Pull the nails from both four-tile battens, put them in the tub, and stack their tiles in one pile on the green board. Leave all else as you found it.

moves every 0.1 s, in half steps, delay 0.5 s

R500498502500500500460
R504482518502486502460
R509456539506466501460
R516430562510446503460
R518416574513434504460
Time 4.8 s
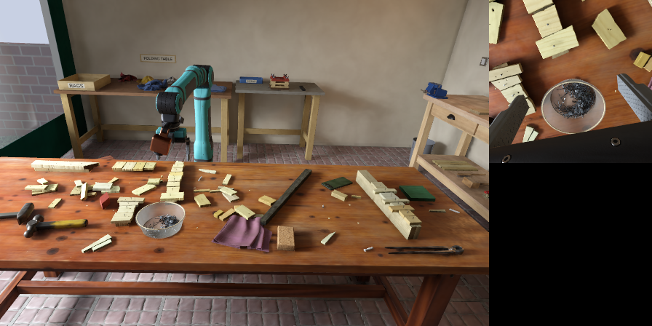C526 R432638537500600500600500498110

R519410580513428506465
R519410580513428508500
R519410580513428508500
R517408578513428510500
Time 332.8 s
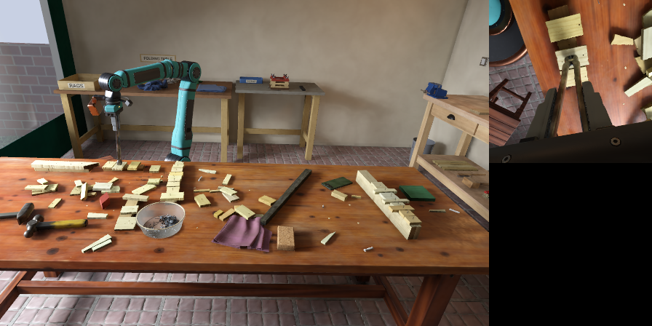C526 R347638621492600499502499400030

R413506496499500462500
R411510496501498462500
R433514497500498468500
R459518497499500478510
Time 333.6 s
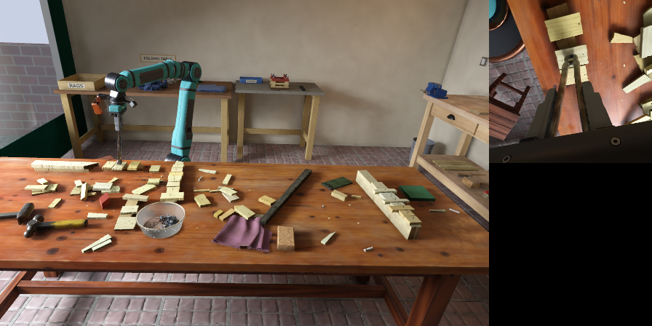C526 R345638621495600498502498400029

R500516500
hold
hold
R500518498498500500465
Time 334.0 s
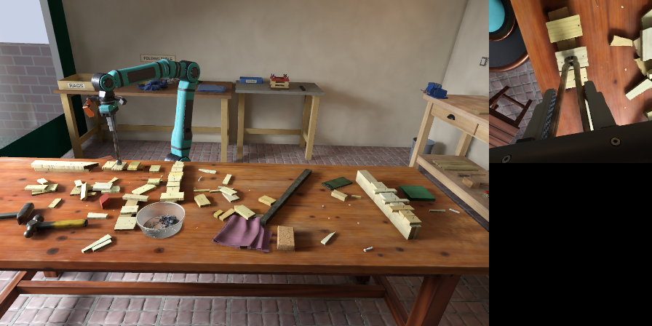C526 R340638621508600499502498400034

R502520498498500502500
R518522498498500512500
R538526497497500525500
R560530498497500539500
R568532499496500543500
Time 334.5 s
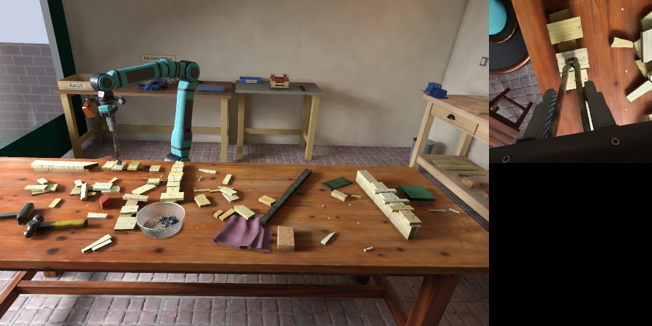C526 R340638621509600499502499400032

R552532499497500535500
R526528499496500517500
R484518498497500490500
R451510497498500470500
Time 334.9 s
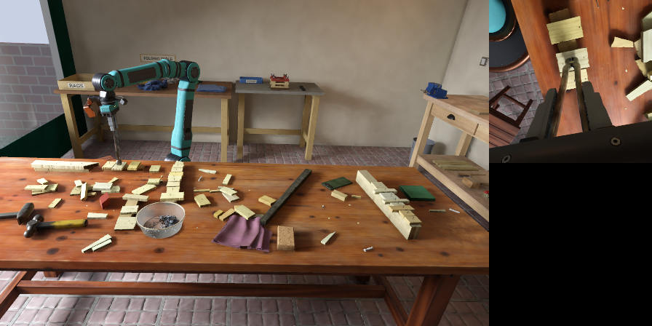C526 R342638621505600499502499400029

R433506497499500460500
R433506497499498460510
R447508497498498470505
hold
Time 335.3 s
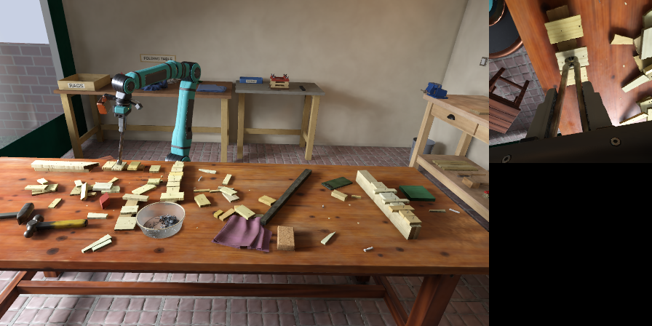C526 R351639621484599498502499400029

R486512500499500492500
R496514501
hold
R500514500498500500465
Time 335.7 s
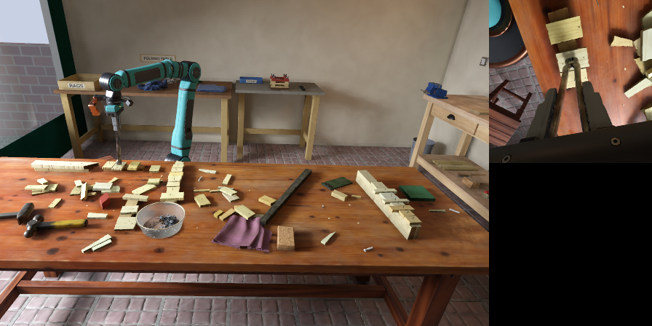C526 R344638621501600499502499400035

hold
R500514500498500500500
hold
hold
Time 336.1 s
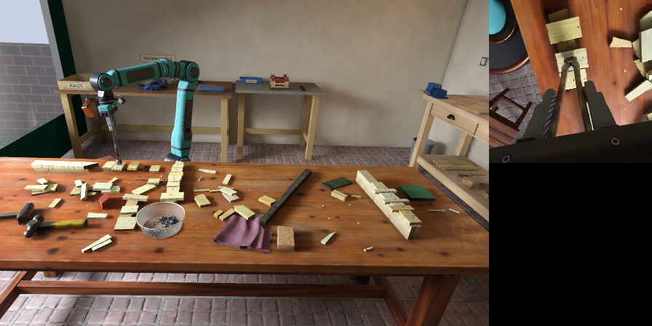C526 R340638620509600498502498400034

R506520499498500502500
R514522498497500504500
R532526498498500514500
R552528499497500525500
R570530499497500535500
R583532501495500539500
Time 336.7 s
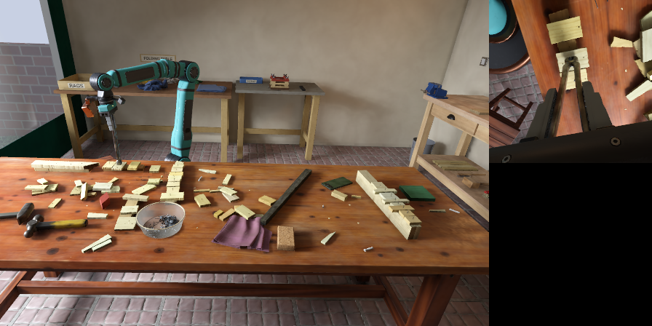C526 R340638621509600499502499400029

R583534501495500539500
R579536499497500539500
R575540500497500537500
R570542499497500535500
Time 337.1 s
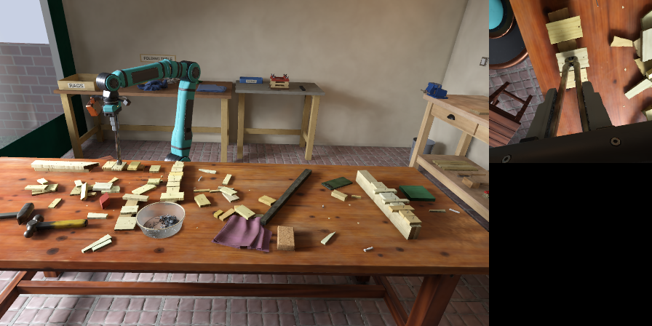C526 R345638620499600499502499400029

R566544499496500533500
R559542500496500533500
R551526503498500533500
R543522502500500528500
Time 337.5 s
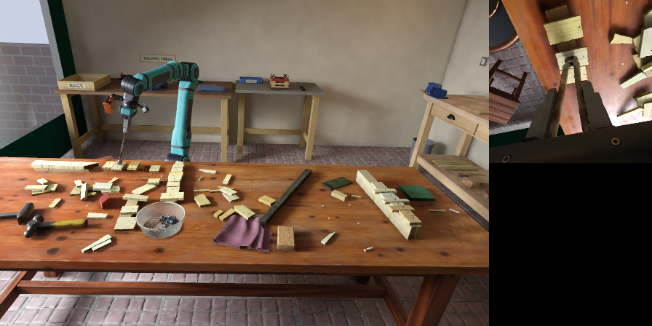C526 R357640621472596498502499400029

R529514502499500520500
R516506502500500512500
R502490502500500500500
R492472501499500492500
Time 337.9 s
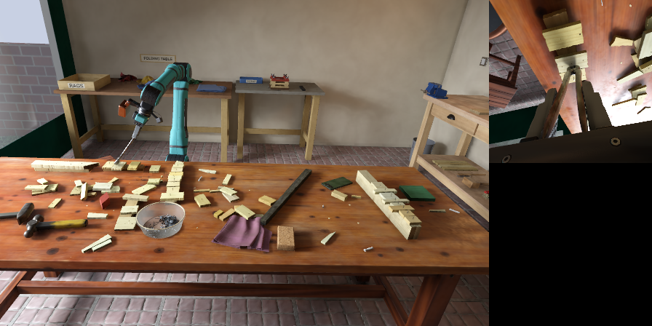C526 R368648621453588497502498400029

R474458501499500480500
R456446502500498470500
R440442502501498464500
R430440501501498462500
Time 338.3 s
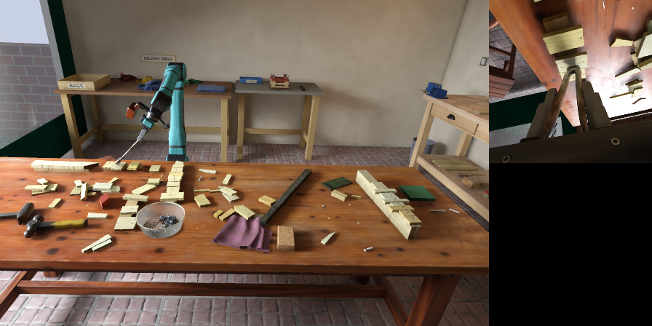C526 R372650621446584497502498400029

R425444500499500462500
R421446501499500462500
R415452501499500460500
R411456502501500460500
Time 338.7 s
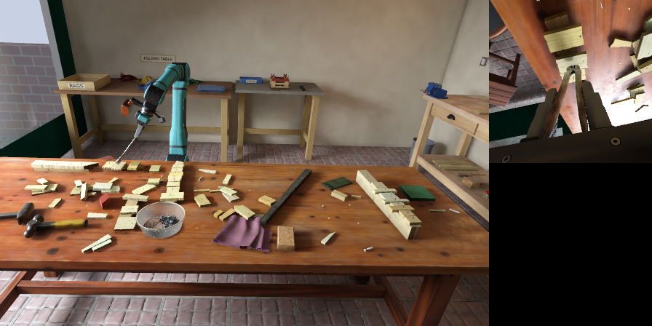C526 R368644621458590497502498400029

R405458501500500458500
R403462501501498460500
R411470502501498464500
R426478502500498470500
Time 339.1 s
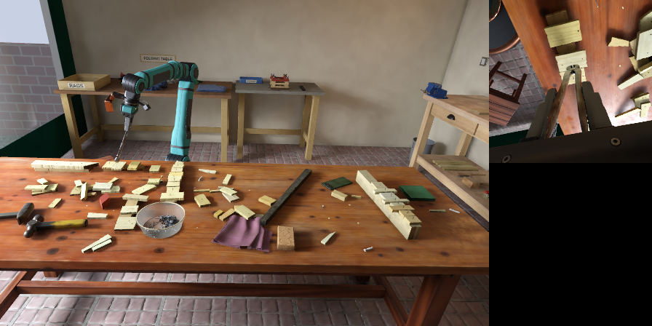C526 R356636620479598497502498400029

R452486502
R474490503501500490500
R490494503
hold
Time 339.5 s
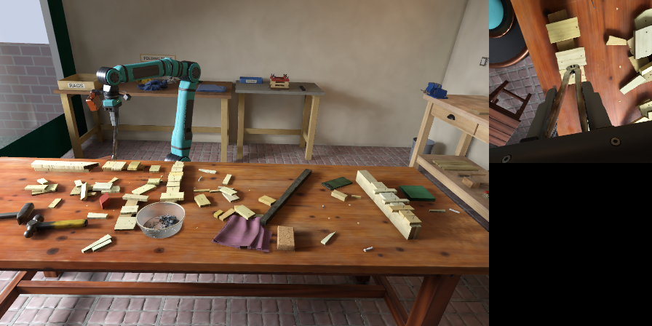C526 R340630620506600498502498400029

hold
hold
hold
hold
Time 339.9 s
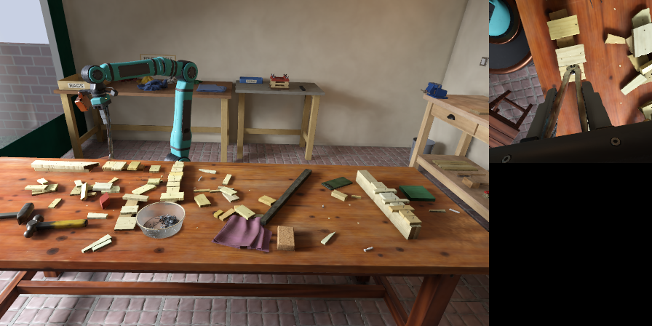C526 R334629620514599498502498400029

R504496501
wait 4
R541496503
R581496503
R618496504500500498500
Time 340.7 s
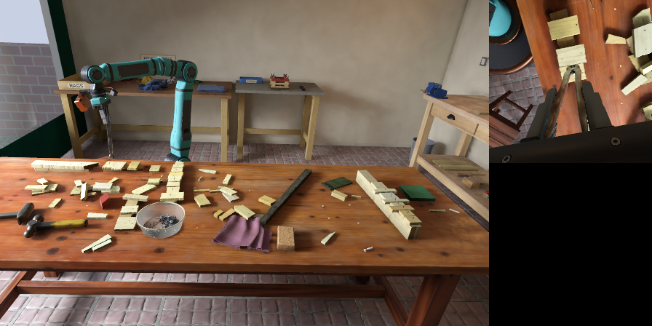C526 R334629620515599498502498400029

R630494507
R634496506
R634496504501502496500
R634496506
R634496504
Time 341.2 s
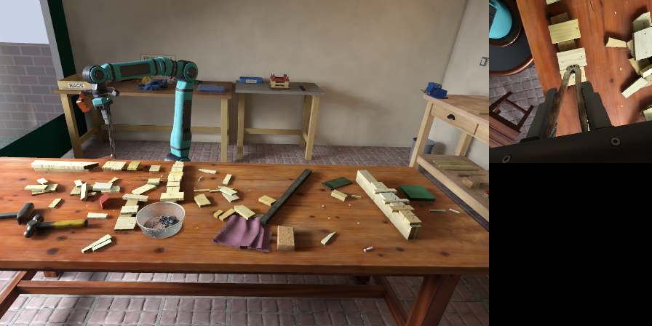C526 R341629620514599499502498400029

R634496506
R634496506499500496500
R632498506501500496500
R628504505
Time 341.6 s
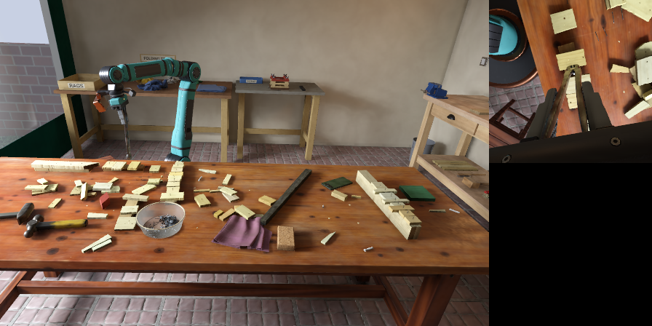C526 R359629621515599499502498400029

R620518504501500496500
R607530504
R581544505
R555550505
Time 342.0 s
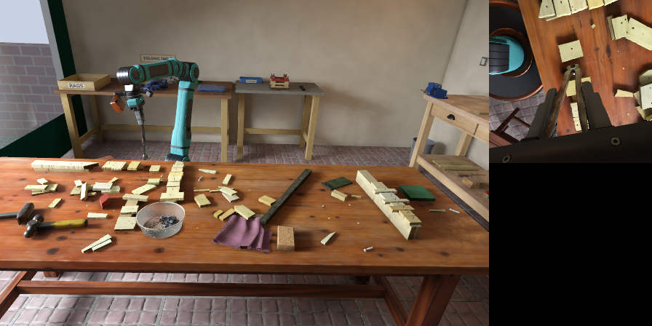C526 R379629621516599499501499400029

R531552504
R514550502
R504540501
R500530502500500500510
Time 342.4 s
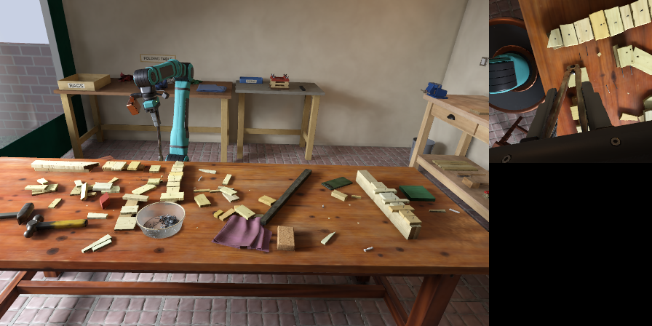C526 R398631622518598500501500400029

R500518502500500500504
R500514502
hold
R500508502
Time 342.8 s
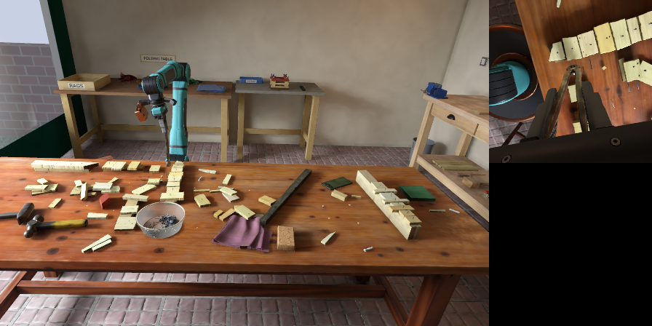C526 R405640622519598500501500400029

R504510501501500494500
R508514501498500486537
R507512495486500488500
R505510491473500492540
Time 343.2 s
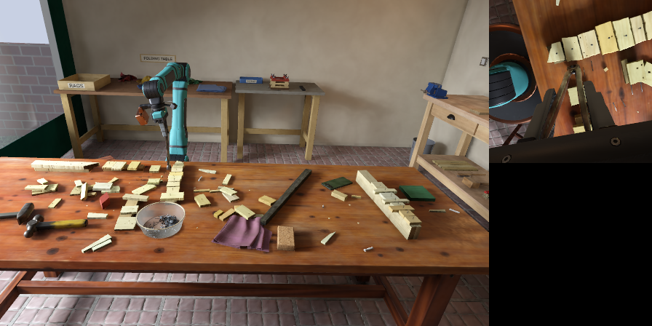C526 R405644622519598500501500400033

R503510494459500495533
R502512502453500498500
R502514512449500499500
R500520518452500500500
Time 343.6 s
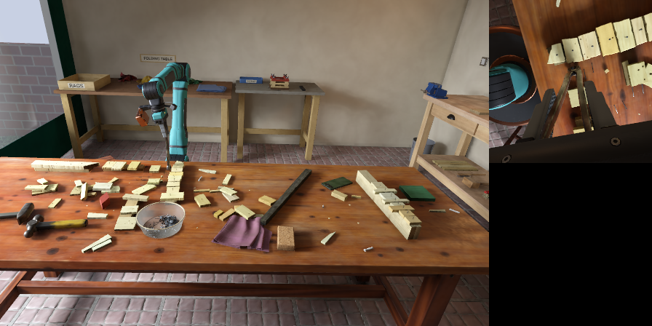C526 R406645622521598500501500400045

R500526516462500501500
R499534510474500501500
R502538500
hold
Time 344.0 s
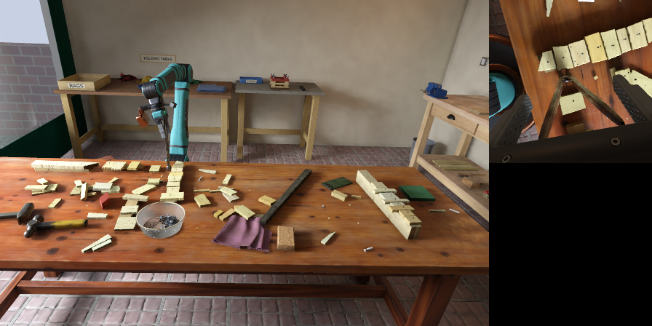C526 R407644621525595484501483401100

hold
R502536488
R502526484502498500500
R503516479510498499500
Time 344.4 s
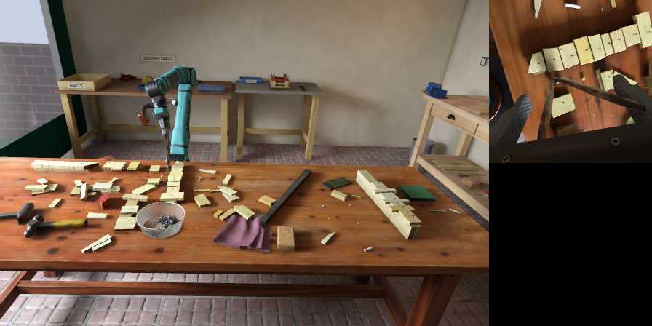C526 R406644625525590465501463407100

R504514471516500500500
R504512469518500500500
R503512477514500500500
hold
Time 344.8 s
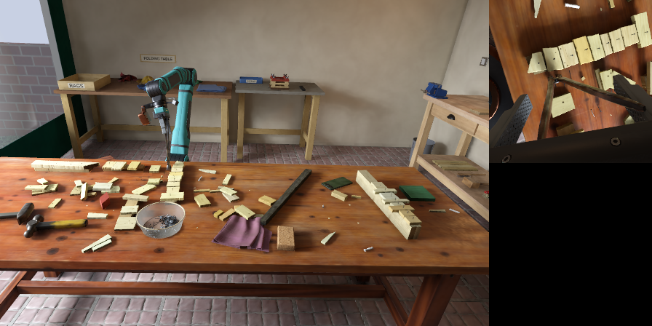C526 R406644626525590464501463407100

hold
hold
hold
R502508498
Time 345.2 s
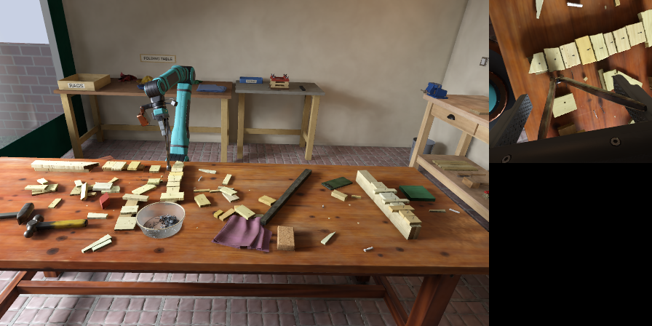C526 R406644622525593473501472404100

R504504497498500500510
R504502497
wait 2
R502504500500494500500
R509504505502470500500
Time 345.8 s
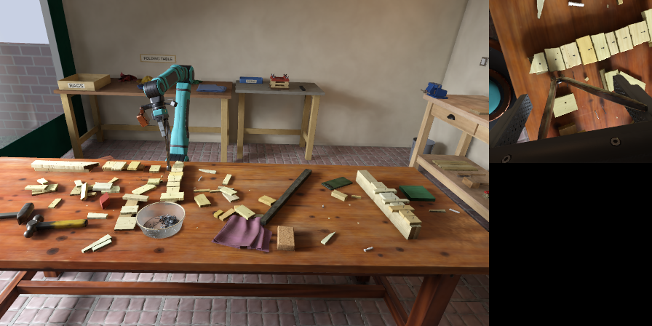C526 R407644621525594476501474403100

R515506510508440501500
R517508518515416504500
R515508524519406508500
R510508527522406511500
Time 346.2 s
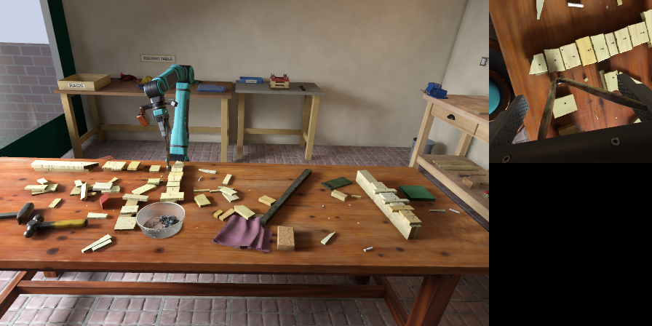C526 R407644621525593475501474403110

R504508528522416511500
R501506520517438510500
R498506514511462507460
R499506510506482503460
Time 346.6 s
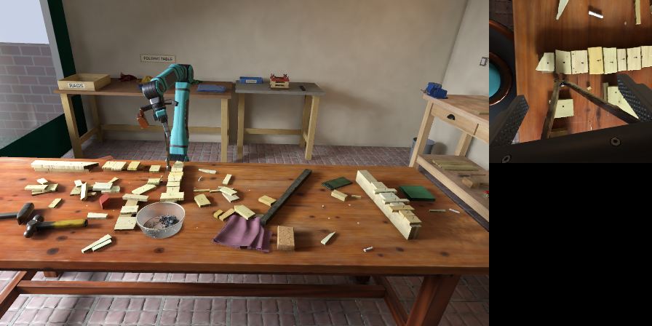C526 R409644623530595491536480409110

R499506506504492501460
R501506506504498499460
R501506504504500499472
hold
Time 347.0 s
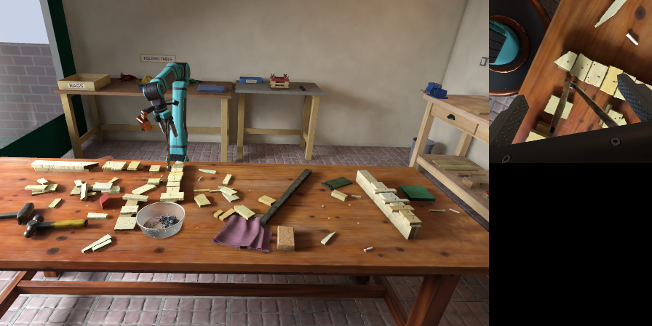C526 R410644626525597509566490426110

R498506502504504501500
R496504499501524504500
R491502495499546506500
R491502495497558506500
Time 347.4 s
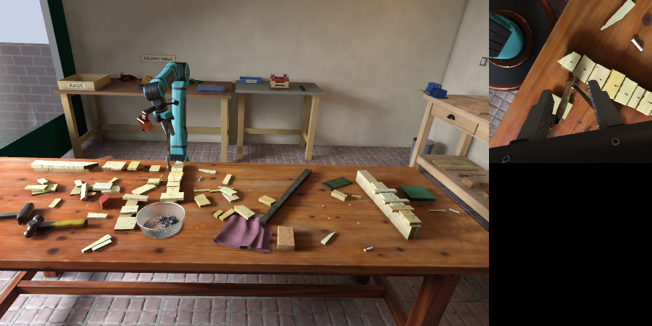C526 R410644627523597511570491429036

R492500497497560506500
R492500497497556506500
R492500499497554506500
R494498501497554506500
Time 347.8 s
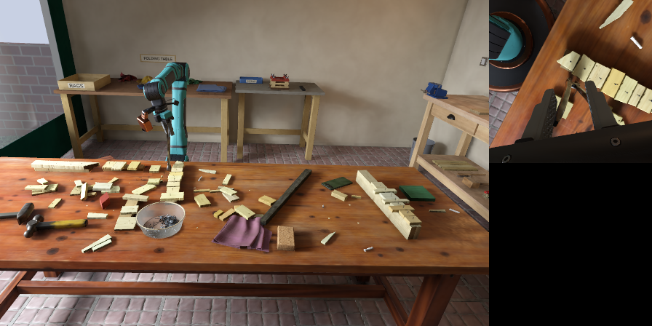C526 R409644626523597509566491426036

R496498503497554506500
R499498504497552506500
R499498506497548504500
R499498508497536504500
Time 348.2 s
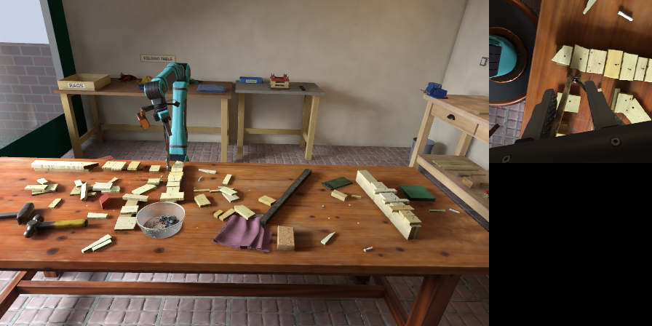C526 R408645625521598499537491408036

R499498510498522502488
hold
hold
hold
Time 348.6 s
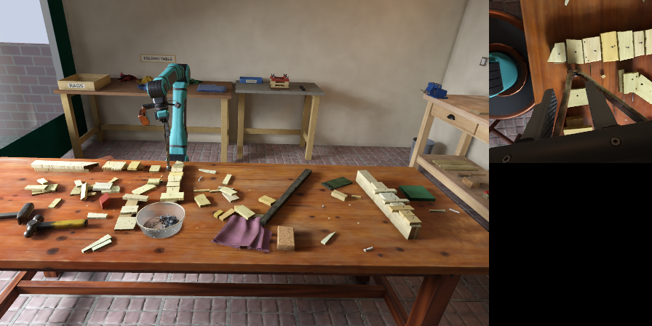C526 R408645626517598493513490401036

R500498502500500500476
hold
hold
hold
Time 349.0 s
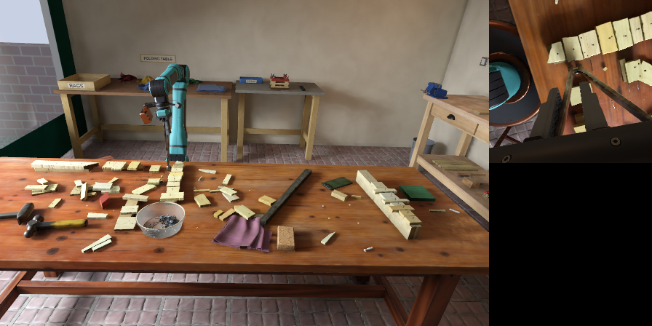C526 R407645627515598490501490401024

hold
hold
hold
hold
R498498500
